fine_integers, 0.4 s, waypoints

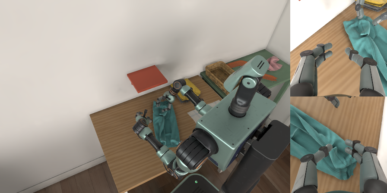R 564 -86 117, 23 47 -85, 97 -2 26, 32, tips 0 -25 146, 12 24 146, -12 24 147. L 586 55 116, 54 -59 -60, -83 -50 -26, 32, tips 0 25 146, 12 -24 147, -12 -24 147. Base. Camera -120 615 1297, 53 -43 -74, -66 -75 -3
56394,-8592,11706,-19827,-20823,-7809,3152,0,-2481,14573,1151,2374,14647,-1152,2388,14668,58577,5509,11631,22052,-14357,12745,3202,0,2512,14578,1151,-2415,14685,-1151,-2384,14686,0,0,0

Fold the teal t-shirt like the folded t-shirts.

56414,-8505,11690,-19835,-20830,-7792,3168,0,-2510,14580,1152,2364,14653,-1151,2430,14684,58595,5596,11615,22042,-14349,12747,3241,0,2510,14583,1151,-2401,14716,-1152,-2367,14716,2478,7465,-2368
